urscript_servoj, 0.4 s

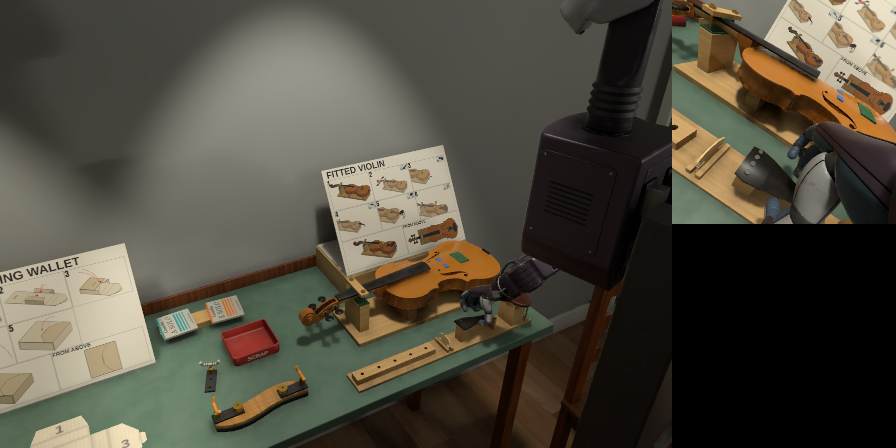R joints 11 49 -76 109 -19 -56 108, 313 -146 49, 3 21 -98, 97 -22 -1, 31, tips 13 9 92, 13 69 93, 5 37 62, -8 34 56, -18 33 50. Torso joints 878. Base. Camera -254 787 903, 66 -57 -49, -65 -76 -1
servoj([0.1922, 0.8556, -1.3237, 1.8995, -0.3300, -0.9801, 1.8907])
rq_move(157)
set_thumb([0.013, 0.009, 0.092])
set_index([0.013, 0.069, 0.093])
set_middle([0.005, 0.037, 0.062])
set_ring([-0.008, 0.034, 0.056])
set_little([-0.018, 0.033, 0.050])
set_torso([0.878])
set_base([0.000, 0.000, 0.0000])

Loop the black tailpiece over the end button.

servoj([0.1702, 0.8236, -1.3163, 1.8300, -0.3706, -0.9453, 1.9203])
rq_move(192)
set_thumb([0.014, 0.017, 0.090])
set_index([0.014, 0.062, 0.092])
set_little([-0.018, 0.032, 0.051])
set_base([0.000, 0.000, 0.0006])
